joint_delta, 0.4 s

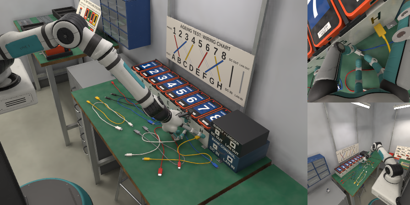R joints 39 63 78 76 25 72, 700 -378 38, 63 2 -77, -77 -3 -63, 31, tips 0 -23 146, 113 -37 129, 14 19 146, -14 19 147, -113 -37 129. Torso joints 737. Base. Camera 89 -1151 861, 42 71 -57, 86 -52 -1

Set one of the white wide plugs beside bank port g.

R502527470484503509492t500503499i499500501m498498499r502498499l502501501 B500500500
